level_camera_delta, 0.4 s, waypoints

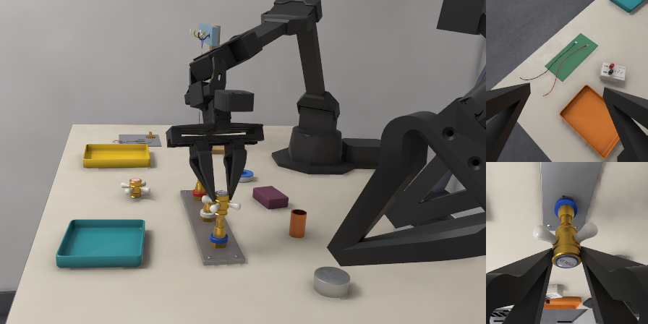R -15 278 738, 17 88 -44, 92 2 40, 24. L 75 97 223, -54 77 34, 59 6 80, 66. Camera 374, 2 29 96, 100 -6 0

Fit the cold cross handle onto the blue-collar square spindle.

R500504500499500500490 L500500500500500500500
